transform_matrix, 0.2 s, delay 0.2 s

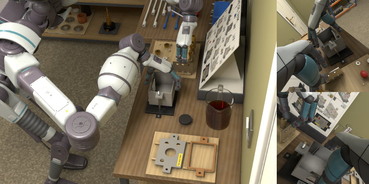R 669 -55 944, -1 -2 -100, 100 0 0, 119, tips 22 -12 152, 30 130 153, 6 128 155. L 743 115 964, 0 0 -100, -1 100 0, 18, tips 21 -39 153, 34 -77 155, 9 -77 154. Base. Camera 934 -1412 2238, -19 69 -70, 98 20 -7
right matrix: 0.001 1.000 -0.005 0.669 1.000 -0.001 -0.022 -0.055 -0.022 -0.005 -1.000 0.944; gripper: 0.119; thumb: 0.022 -0.012 0.152; index: 0.030 0.130 0.153; middle: 0.006 0.128 0.155
left matrix: -1.000 -0.007 -0.003 0.743 -0.007 1.000 0.000 0.115 0.003 0.000 -1.000 0.964; gripper: 0.018; thumb: 0.021 -0.039 0.153; index: 0.034 -0.077 0.155; middle: 0.009 -0.077 0.154
base: 0.000 0.000 0.000

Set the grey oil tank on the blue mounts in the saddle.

right matrix: 0.001 1.000 -0.005 0.670 1.000 -0.001 -0.022 -0.056 -0.022 -0.005 -1.000 0.967; gripper: 0.118; index: 0.030 0.132 0.153; middle: 0.006 0.127 0.155
left thumb: 0.022 -0.039 0.154; middle: 0.009 -0.078 0.154
